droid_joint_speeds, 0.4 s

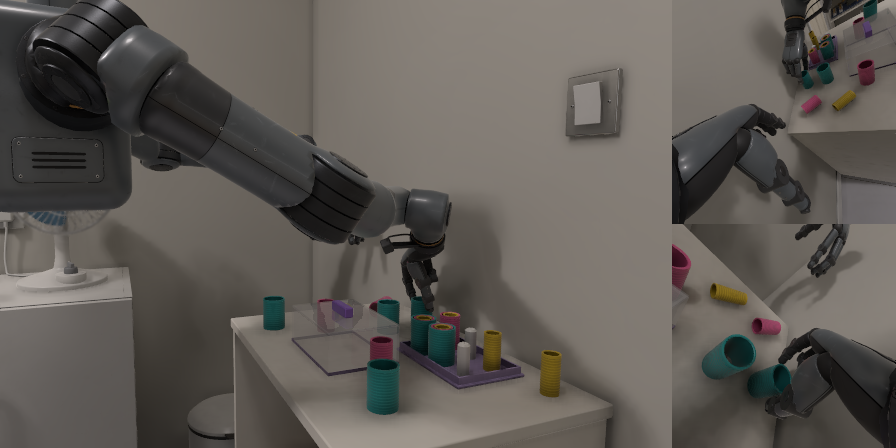R joints 50 30 -53 74 65 -46 -33, 687 -37 61, 25 -4 -97, 34 94 4, 35, tips 17 10 124, 27 81 125, 6 44 75, -13 40 67. L joints 49 59 -42 77 97 -64 -43, 659 283 150, -1 1 -100, -50 87 1, 96, tips 17 13 122, 29 -106 123, 6 -107 125, -18 -107 121. Torso joints 670. Camera 26 -845 319, 49 87 -10, 87 -49 1

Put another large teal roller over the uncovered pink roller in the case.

[-0.01, 0.00, 0.00, 0.00, 0.00, 0.00, -0.01, 0.72, -0.002, 0.011, 0.000, -0.004, -0.017, 0.000, 0.000, 0.000, 0.000, 0.000, 0.000, 0.000, 0.00, 0.00, 0.00, 0.00, 0.00, 0.00, 0.00, 0.00, 0.000, 0.000, 0.000, 0.000, 0.000, 0.000, 0.000, 0.000, 0.000, 0.000, 0.000, 0.000, 0.000]
